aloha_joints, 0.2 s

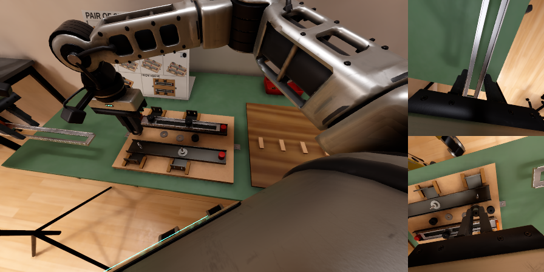R joints 97 6 -96 87 -82 85 -67, 413 47 87, -1 -1 -100, 54 84 -1, 15. L joints 97 44 -104 64 98 -85 76, 555 344 77, 0 0 -100, -84 54 0, 38. Torso joints 385. Base. Head -25 54. Camera 106 -30 392, 53 -24 -81, -42 -91 0
[1.701, 0.772, -1.807, 1.109, 1.719, -1.479, 1.323, 0.35, 1.699, 0.099, -1.684, 1.512, -1.430, 1.486, -1.172, 0.13, 0.385, 0.000, 0.000, 0.000, -0.433, 0.950]

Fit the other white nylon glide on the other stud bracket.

[1.701, 0.772, -1.806, 1.108, 1.720, -1.480, 1.322, 0.27, 1.671, 0.077, -1.703, 1.487, -1.458, 1.458, -1.175, 0.11, 0.385, 0.000, 0.000, 0.000, -0.432, 0.949]
